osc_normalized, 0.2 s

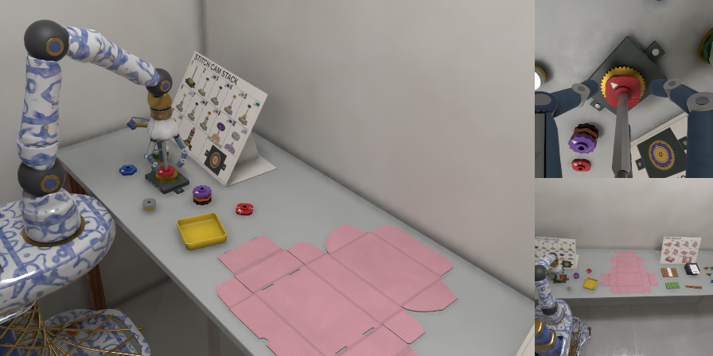R 413 16 850, 0 0 -100, 96 27 0, 66, tips 0 -41 146, 35 21 147, -36 21 147. Base. Camera -244 -1294 1719, 52 66 -54, 79 -61 2

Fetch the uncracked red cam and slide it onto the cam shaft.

[0.003, 0.058, 0.047, 0.000, 0.000, 0.000, 0.08, 0.000, 0.000, 0.000, -0.002, -0.007, 0.000, 0.000, 0.000, 0.000, 0.000, 0.000, 0.000]
